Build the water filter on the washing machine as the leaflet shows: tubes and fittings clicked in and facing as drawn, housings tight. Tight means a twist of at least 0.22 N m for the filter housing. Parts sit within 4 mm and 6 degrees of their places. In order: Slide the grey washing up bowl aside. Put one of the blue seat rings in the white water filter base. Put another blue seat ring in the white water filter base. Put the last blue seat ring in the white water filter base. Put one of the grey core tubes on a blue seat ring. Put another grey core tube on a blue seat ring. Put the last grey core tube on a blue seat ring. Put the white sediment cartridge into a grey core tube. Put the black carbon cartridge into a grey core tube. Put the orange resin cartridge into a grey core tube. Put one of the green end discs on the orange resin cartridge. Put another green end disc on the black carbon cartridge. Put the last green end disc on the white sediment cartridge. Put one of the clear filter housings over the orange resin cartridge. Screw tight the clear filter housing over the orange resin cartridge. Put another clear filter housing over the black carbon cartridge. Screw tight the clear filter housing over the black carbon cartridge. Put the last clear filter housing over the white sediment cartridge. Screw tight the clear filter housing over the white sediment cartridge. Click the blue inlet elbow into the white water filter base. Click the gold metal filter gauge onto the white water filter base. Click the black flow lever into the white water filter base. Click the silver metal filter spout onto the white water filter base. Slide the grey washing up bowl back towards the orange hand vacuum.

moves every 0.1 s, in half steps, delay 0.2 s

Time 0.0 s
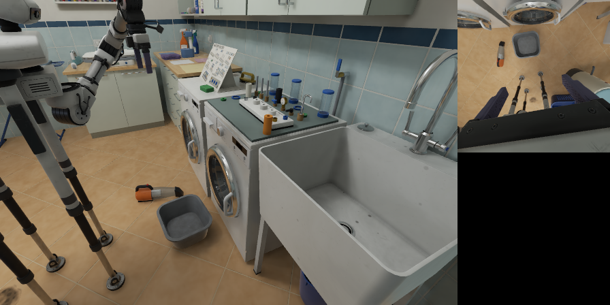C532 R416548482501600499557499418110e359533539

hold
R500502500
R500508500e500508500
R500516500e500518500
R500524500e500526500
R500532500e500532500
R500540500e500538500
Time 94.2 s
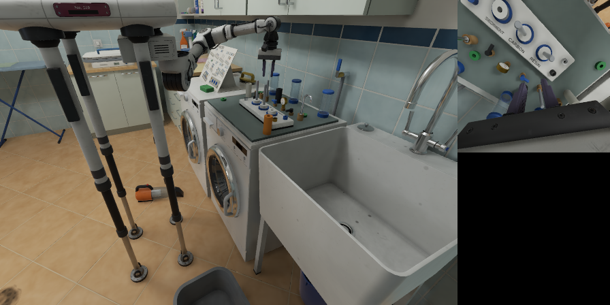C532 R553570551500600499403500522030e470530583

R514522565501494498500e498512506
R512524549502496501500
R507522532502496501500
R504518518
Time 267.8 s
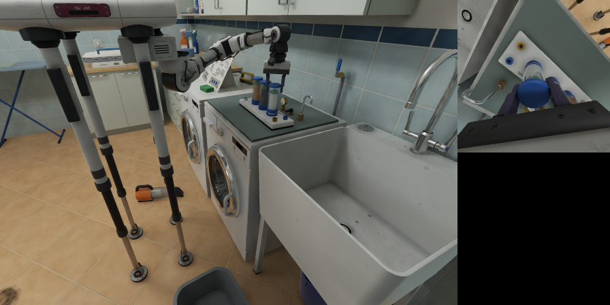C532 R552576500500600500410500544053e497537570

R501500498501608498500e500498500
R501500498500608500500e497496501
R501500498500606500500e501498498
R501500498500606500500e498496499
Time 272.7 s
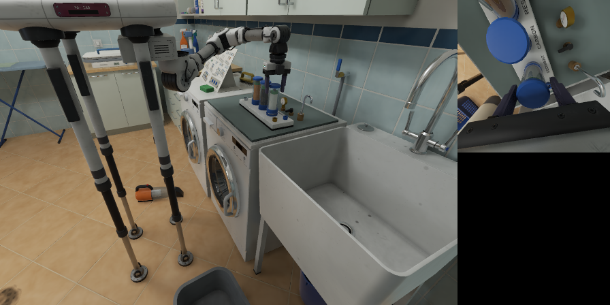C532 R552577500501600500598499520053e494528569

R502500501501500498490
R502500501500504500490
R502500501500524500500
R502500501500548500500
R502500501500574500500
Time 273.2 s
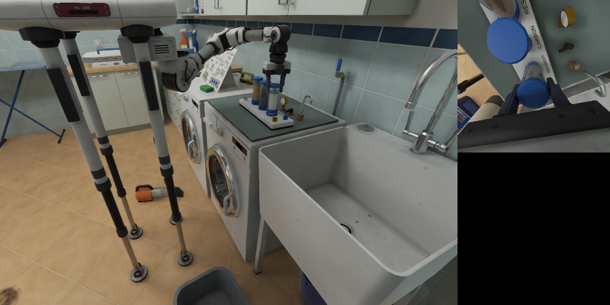C532 R552577500501600500599499517052e494529569

R502500501500596500500e511530504
R502500501500608500500
R502500501500610500500e512532502
R502500501500610500500e502506501
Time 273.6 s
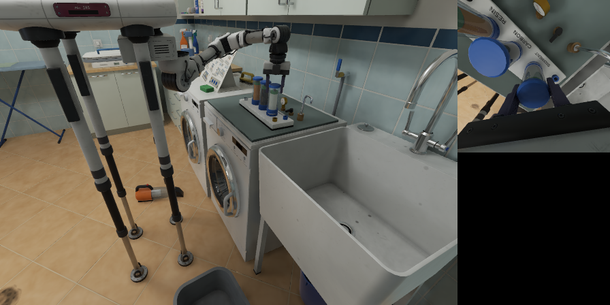C532 R552577500501600500591499458052e497536570

R502500501500610500500e500500500
R503500499500608500500e504510500
R503500499500608500500e501498498
R503500499500610500500e500500500
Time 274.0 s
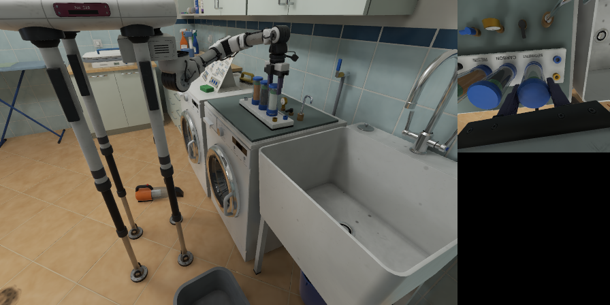C532 R552577500501600499531499405052e497538570

R503500499500610500500e499492497
R503500499500610500500e501496498
R503500499502610501500e505504498
R503500499502610501500e503498497
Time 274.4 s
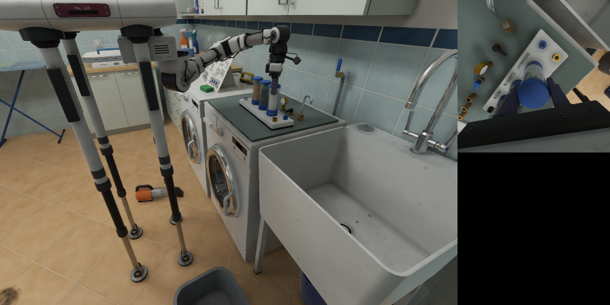C532 R552577500501600499452499412052e497537570

R503500499502608501500e503502499
R503500499500608500500e499492497
R503500499500610500500e501496498
R501500498501610498500e503502499
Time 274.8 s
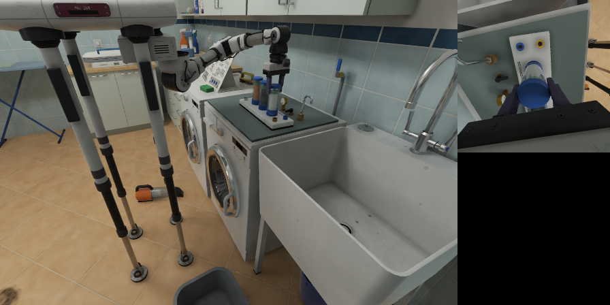C532 R552577500500600499403500474052e497537570

R501500498501610498500e501496498
R501500498500610500500e503504499
R501500498501610498500e501498498
R501500498501610498500e498494499
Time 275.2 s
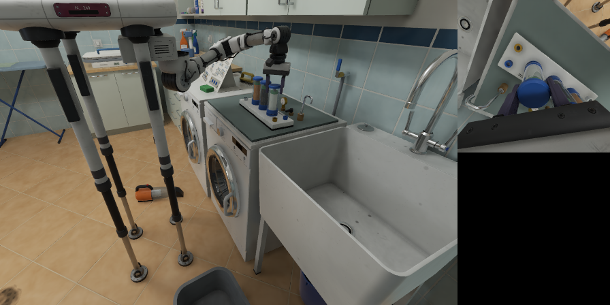C532 R552577500500600500415500553052e497538570

R501500498500608500500
R501500498500608500500e500500500
R501500498500608500500e498492499
R501500498500608500500
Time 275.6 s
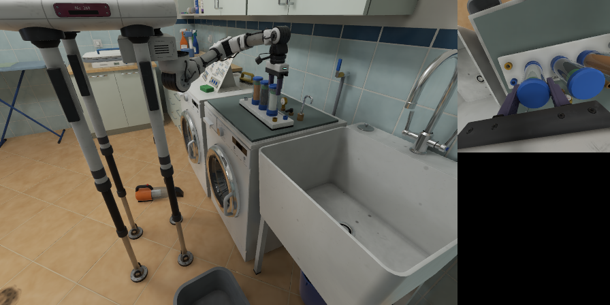C532 R552578500500600500481500598052e498538570

R500500500500602500500e511526498
R500500500500564500500
hold
hold
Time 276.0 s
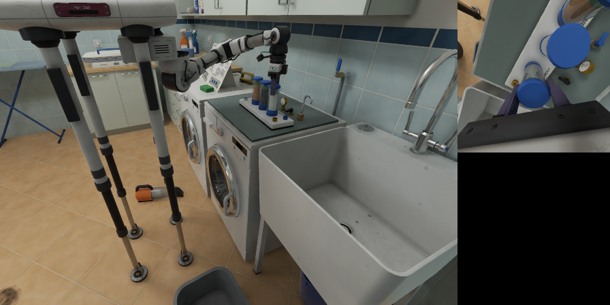C532 R552578500501600500554500584052e499541570

hold
R500500500500500500512
hold
hold
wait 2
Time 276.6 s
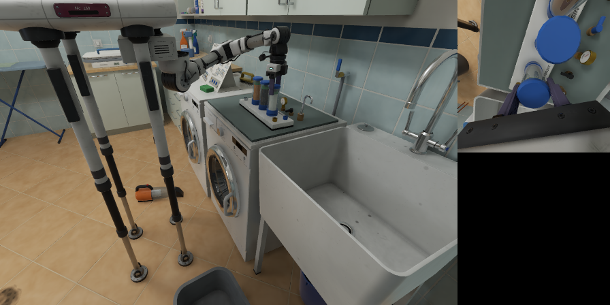C532 R552578500501600500557500582058e499542570

hold
R500500500500488500500
R500500500500464500500
R500500500500434500500e491478501
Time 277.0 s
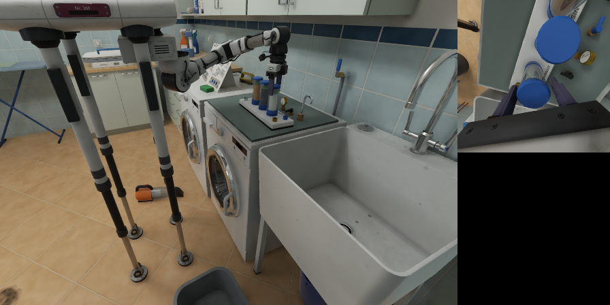C532 R552578500501600500554500584064e499541570

R500500500500406500500
R500500500500390500500e488466498
R500500500500386500500e484460498
R500500500500384500500
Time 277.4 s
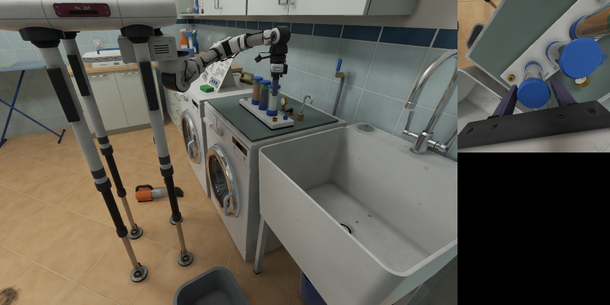C532 R552578500501600500492500600064e497536570

R500500500500384500500e485460494
R500500500500386500500e491474495
R498498499500386500500e496492499
R500500500500384500500e500502500
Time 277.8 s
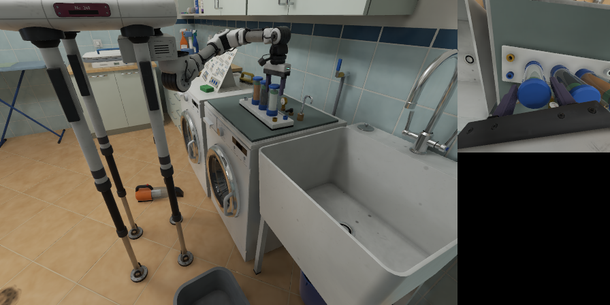C532 R552578500500600500419500558064e494528569

R500500500500384500500e500500500
R500500500500384500500e502502501
R500500500500384500500e499502502
R500500500500386500500e502506501
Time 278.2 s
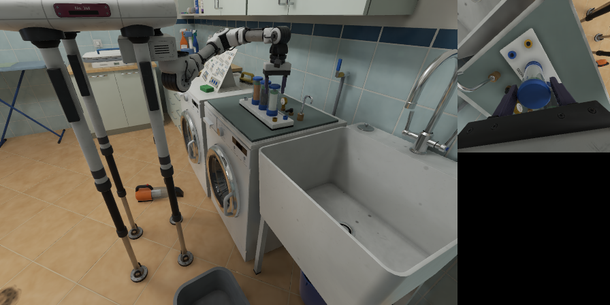C532 R552578500500600500403500474064e494528569

R500500500500386500500e500500500
R500500500500384500500e500500500
R500500500500384500500e500500500
R500500500500384500500e500502500
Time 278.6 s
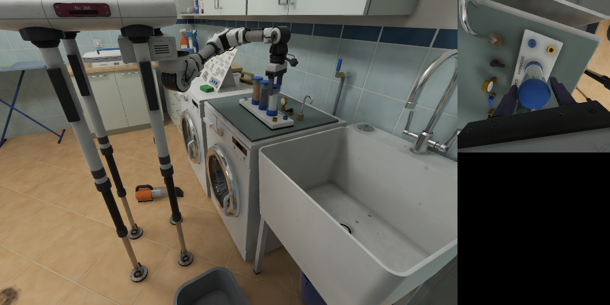C532 R552578500500600499457499410064e494529569

R500500500500384500500e500500500
R500500500500386500500e499502502
R500500500500386500500e500500500
R500500500500384500500e500502500
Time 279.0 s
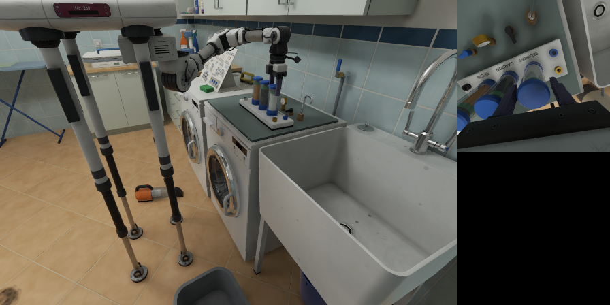C532 R552578500501600499542499409064e494529569

R500500500500384500500e500500500
R500500500500410500500
R500500500500458500500
R500500500501490498500
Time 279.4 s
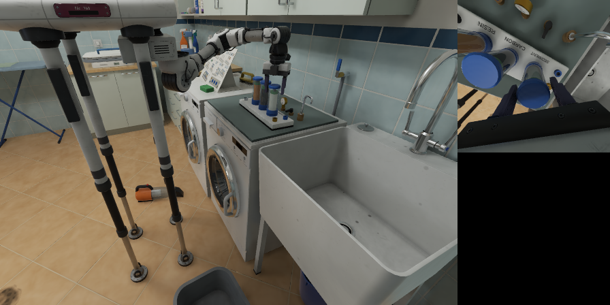C532 R552578500501600500594499467064e494528569

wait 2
R500500500500500500460
R500500500500500500460
R500500500500500500460
hold
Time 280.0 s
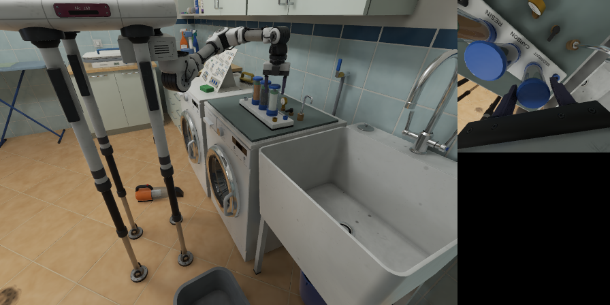C532 R552578500501600500596499471064e493528569

R500500500500500500460
R500500500500500500490
R500500500500512500490
R500500500500530500490
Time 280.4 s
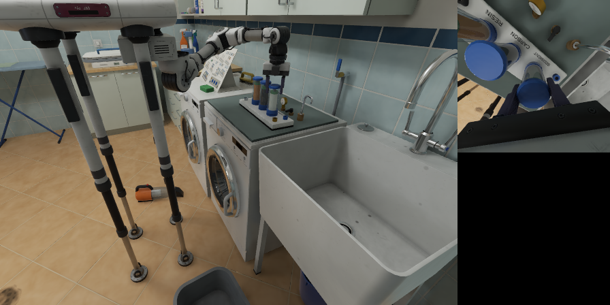C532 R552578500501600500596499471052e493528569

R500500500500554500500
R500500500500578500500
R502500501500592500500e512528502
R502500501502594501500
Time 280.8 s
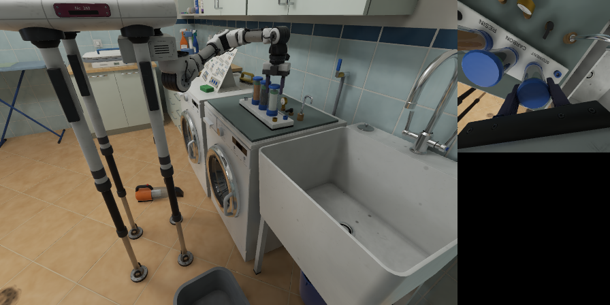C532 R552578500501600500583499444052e495533570

R502500501502596501500
R502500501502596501500e511522498
R502500501502596501500e501492496
R502500501502596501500e501492496
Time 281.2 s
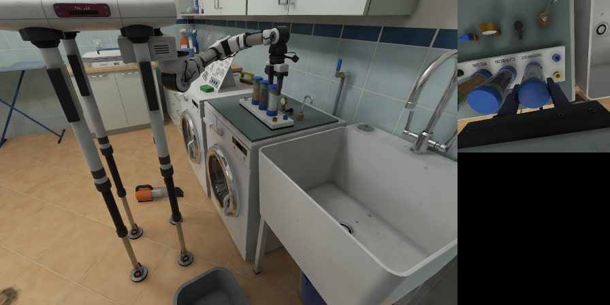C532 R552578500501600499525499403052e497539571

R502500501504594500500e506502496
R503500499504594500500e502490494
R503500499504580500500e499488497
R503500499503552499500
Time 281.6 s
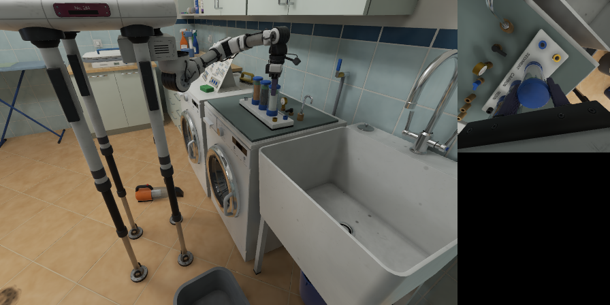C532 R552578500501600499455499411052e497538571

R503500499503534499500
R503500499503528497500
R503500499503526497500
R503500499503526497500e501496498
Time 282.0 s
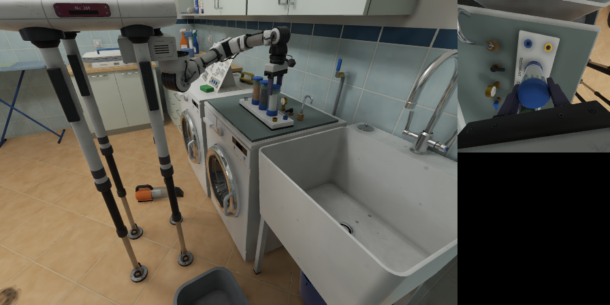C532 R552578500500600499425499434052e498539570

R503500499503526497500e496488500
R503500499501524496500e492476499
R503500499501524496500e492476497
R503500499501526496500
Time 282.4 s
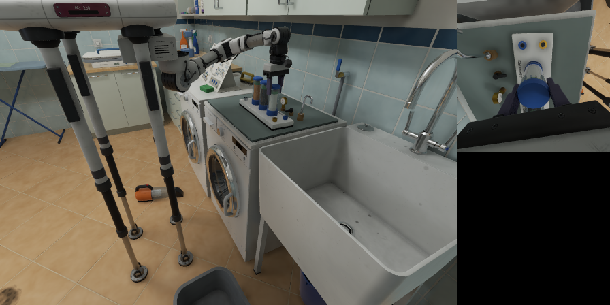C532 R552578500500600499413500451052e497538570

R503500499501528496500
R500500500500496500500
hold
hold
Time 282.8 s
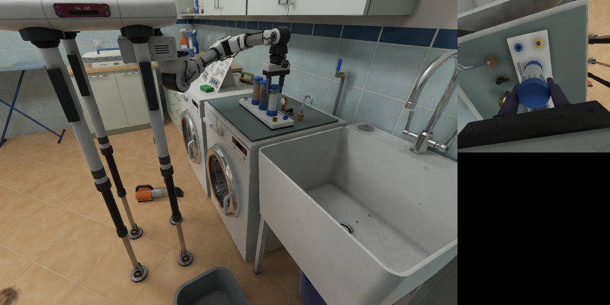C532 R552578500500600500407500463053e497537570

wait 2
R500500500500494500513
hold
R500500500500496500500
hold
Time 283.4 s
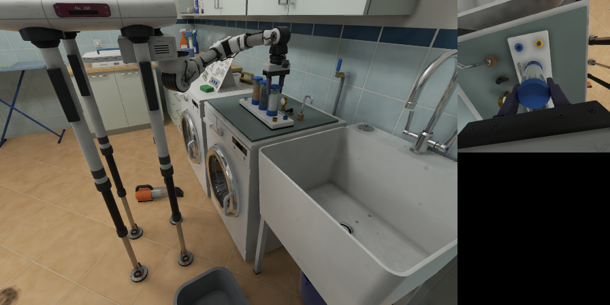C532 R552578500500600499408500460052e497537570

hold
hold
R500498500
R500482500
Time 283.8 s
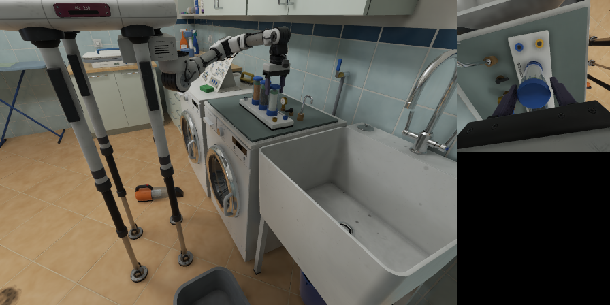C532 R552578500500600499409500458065e497537570

R500464500
R500456500e496474492
R503456503500496500500
R510466514502484501500
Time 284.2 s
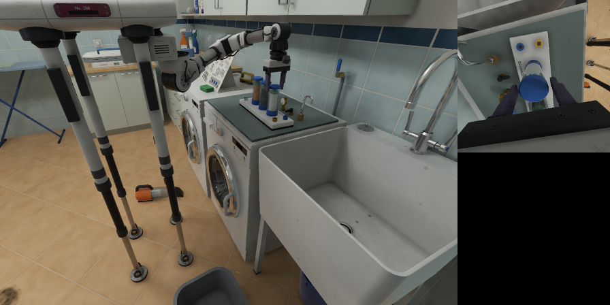C532 R552572500500600499409500458065e497534569

R519480524504470501500
R526488535504454501500
R528490545503442503500e490478498
R526494550503436503500e485476501
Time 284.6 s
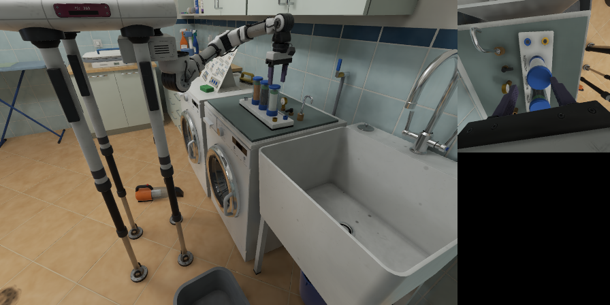C532 R556566505499600501420500439065e496530568

R524498549502432501500e483482505
R518502549502430501500e480486508
R514504548500430500500e479488510
R510506548501430498500e476490513
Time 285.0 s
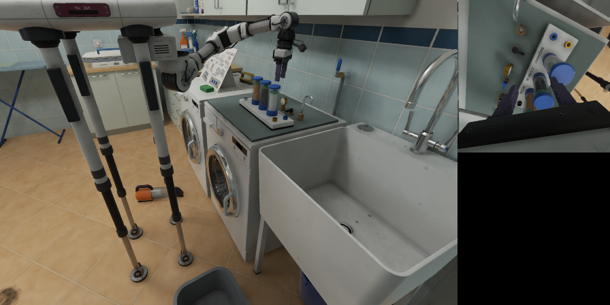C532 R561566516496600501460500408065e492526569

R506508547501430496500e474490514
R503510544501430498500e472490513
R499510542501432498500e477504517
R498512540501432498500e482518521
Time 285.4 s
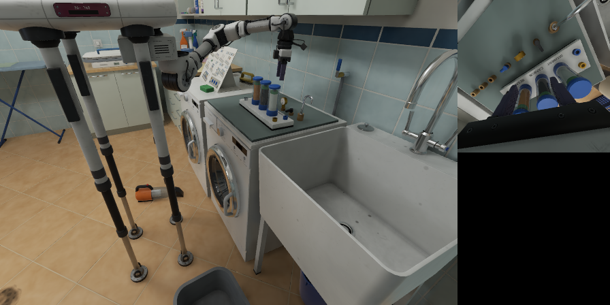C532 R563567526498600500513500401065e487524572

R496512539501430498500
R493514538500430500500
R491516535500430500500
R495518532500430500500e484514515
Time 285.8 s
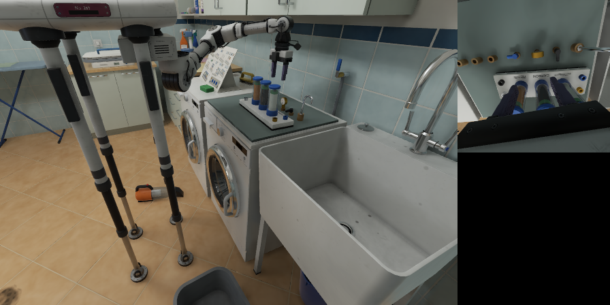C532 R562570535499600499561500421065e482525575

R495522532499430502500e486520516
R495528530497430501500e484512513
R498532529497432501500e483504511
R503540527497432501500e486506510
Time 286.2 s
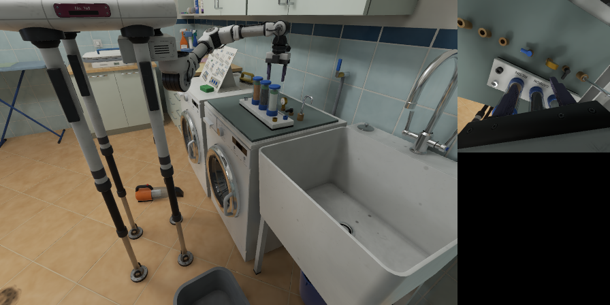C532 R561575542499600497593500463065e478528579

R510548525496432500500e490512509
R515554523494436500500e495516509
R516558521494442500500e497520509
R515558516494450498500e498524510
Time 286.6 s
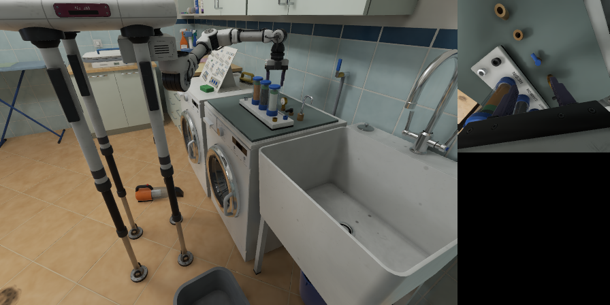C532 R562585547501600493599500513065e476530581

R515556512495462496500e498524510
R510546508497476497500
R505532504498488499500
R501516503
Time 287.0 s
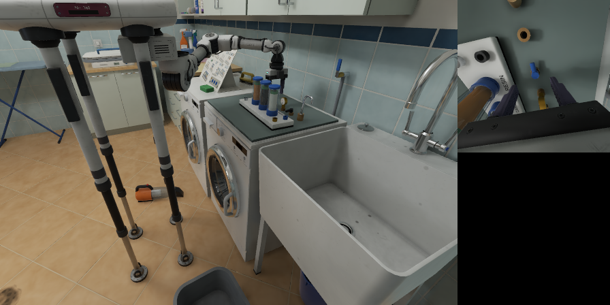C532 R565597550505599490591500541065e476535583

hold
R500500500
hold
hold
R503512499498504499469
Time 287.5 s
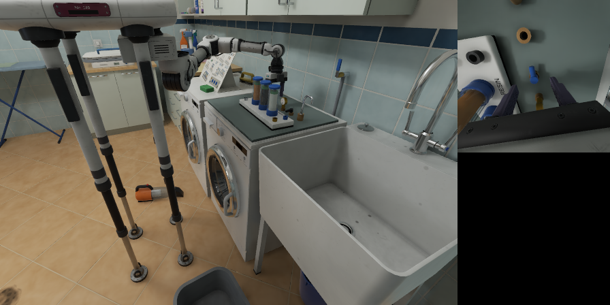C532 R566599551504599490590500543065e476536583

R503526499499508497500
R502532501
R500530500
R500524500
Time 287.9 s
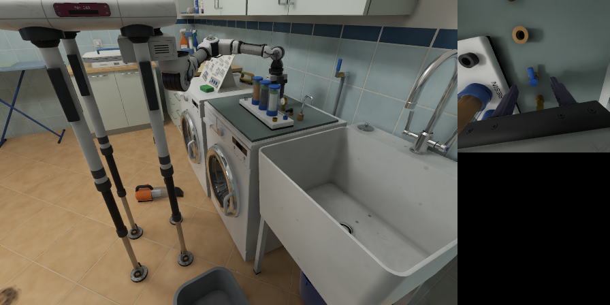C532 R566604551505599489592499540051e476539584

R500518500
hold
R500502500
hold
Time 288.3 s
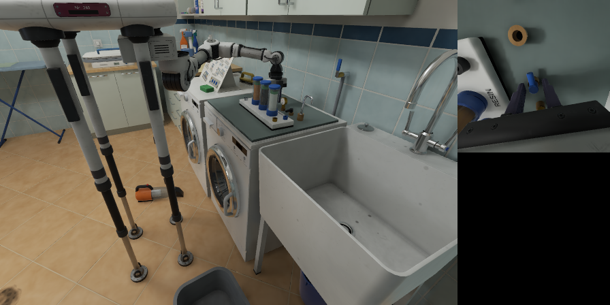C532 R566608550505599489592500540034e477542584

hold
R500500500498500499466
hold
hold
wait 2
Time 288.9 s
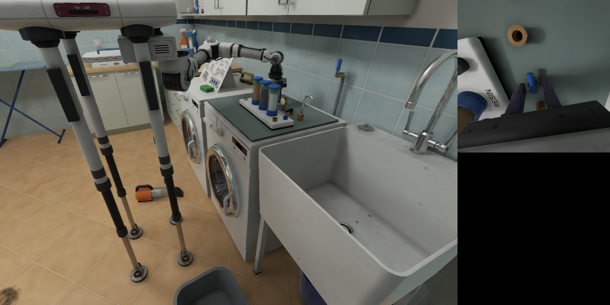C532 R566608551506599488592499540020e476542584

hold
R500492500e501488496
R500478500501500503500
R497466497501506503500
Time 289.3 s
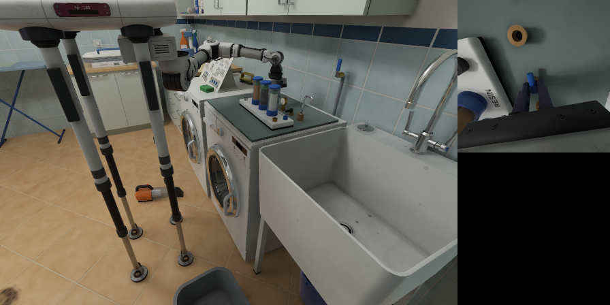C532 R566607551506599488592500540017e476541584

R496462488500518500500
R491462478502532501500
R490464464502548501500
R490468452504560501500e519490488
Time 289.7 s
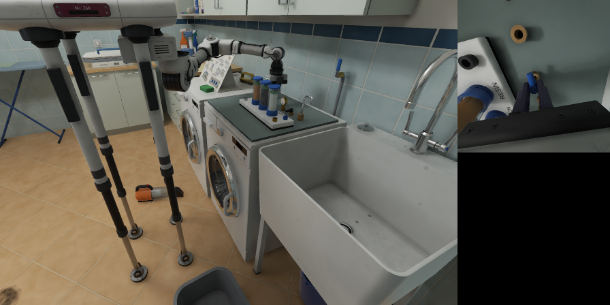C532 R565600549504599489595500531017e477538583

R491472443504566501500e525488484
R495476438502570501500e530492481
R500482436502570501500e537500480
R503486435503570499500e540502478
